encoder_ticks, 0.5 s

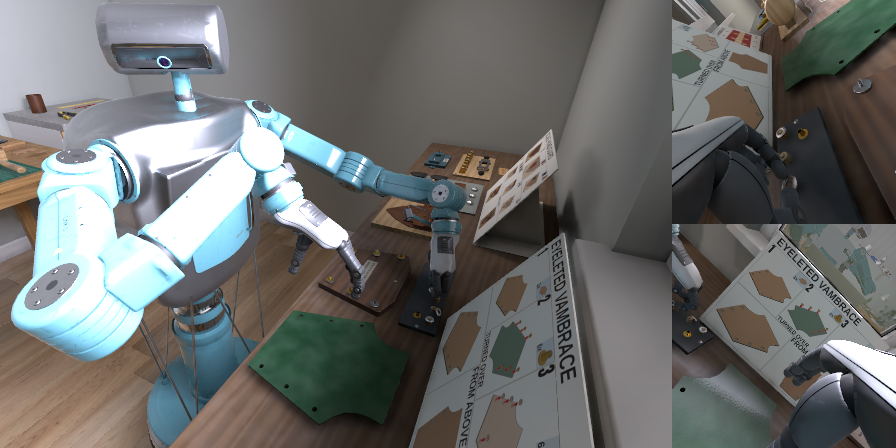R joints 90 39 -62 124 56 -104 71, 499 -143 203, 1 0 -100, 100 0 1, 96, tips 15 -12 123, 21 106 124, 4 106 125. L joints 73 17 -45 52 75 -74 -51, 647 120 30, 0 0 -100, -33 94 0, 5, tips 18 -32 107, 19 -59 108, 7 -44 65. Torso joints 230. Base. Camera 719 -563 569, -37 79 -49, 90 44 1
3069,2493,1343,3462,2684,868,2858,96,15,-12,123,21,106,124,4,106,125,2879,2237,1532,2643,2902,1211,1466,5,18,-32,107,19,-59,108,7,-44,65,230,0,0,2048

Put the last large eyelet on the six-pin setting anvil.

3069,2493,1343,3462,2684,867,2859,96,15,-12,123,21,106,124,4,106,125,2849,2256,1520,2738,2787,1285,1728,0,18,-36,104,19,-56,106,7,-44,65,230,0,0,2048
